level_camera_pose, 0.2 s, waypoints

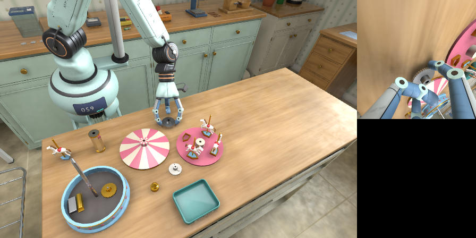R -23 539 525, 6 86 -50, 9 -50 -86, 51, tips 0 29 102, 31 17 150, -32 17 150. Base. Camera 548, 2 71 70, 100 -3 0
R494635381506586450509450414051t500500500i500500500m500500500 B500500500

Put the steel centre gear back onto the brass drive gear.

R493632379505587451508450414035i495498499m506498499
